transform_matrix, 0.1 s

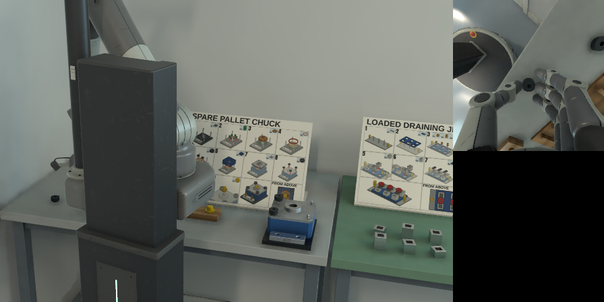R 184 361 794, 2 4 -100, 70 72 4, 24, tips 0 -24 175, 30 19 177, 0 24 179, -30 20 177. Base. Camera -1125 -732 1575, 85 41 -34, 44 -90 3
matrix: -0.717 0.697 0.022 0.184 0.697 0.716 0.036 0.361 0.010 0.041 -0.999 0.794; gripper: 0.024; thumb: 0.000 -0.024 0.175; index: 0.030 0.019 0.177; middle: 0.000 0.024 0.179; ring: -0.030 0.020 0.177
base: 0.000 0.000 0.000

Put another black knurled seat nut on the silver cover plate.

matrix: -0.767 0.642 0.019 0.215 0.642 0.766 0.036 0.327 0.008 0.040 -0.999 0.808; gripper: 0.010; thumb: 0.000 -0.023 0.175; index: 0.030 0.020 0.178; middle: 0.000 0.019 0.177; ring: -0.030 0.021 0.177
